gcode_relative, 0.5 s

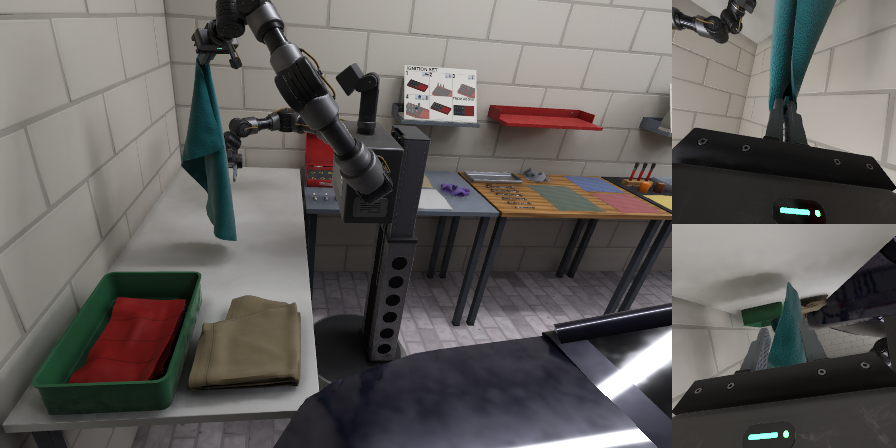R 564 -248 996, -3 87 -50, -100 -3 0, 40. L 571 54 1488, 46 -68 -57, 83 56 0, 4. Base. Camera 346 1347 1626, -14 -87 -46, -99 12 7

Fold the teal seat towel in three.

T2 G91 G1 X-2.6 Y4.0 Z0.8 A0.2 B0.0 C-13.7 S3.1
